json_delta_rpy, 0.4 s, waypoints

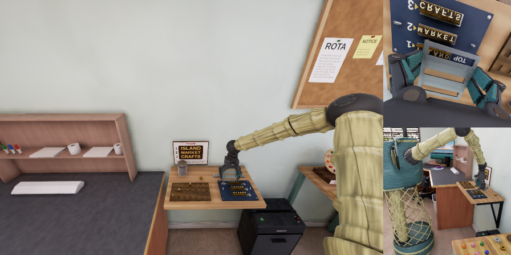R 705 -446 72, 0 0 -100, 27 96 0, 103. Base. Camera 140 -26 729, 88 -24 -41, -26 -96 0

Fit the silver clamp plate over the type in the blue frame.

{"arm": {"position": {"x": -70.5, "y": -17.1, "z": -4.9}, "rotation": {"roll": 0.1, "pitch": 0.4, "yaw": 1.1}, "grip": 0.79}, "base": {"forward": -0.1, "left": 0.0, "turn_left": 0.0}}
